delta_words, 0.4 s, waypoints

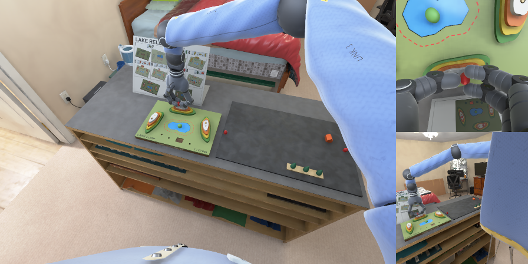R -94 651 696, -1 100 -1, -88 -1 47, 4, tips 0 -14 158, 15 12 160, -15 13 160. Base. Camera 719, 0 78 62, 100 0 0

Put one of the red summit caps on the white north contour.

R down 5 tipaway 0 close 3t500501500i500499500m500498499 B500500500
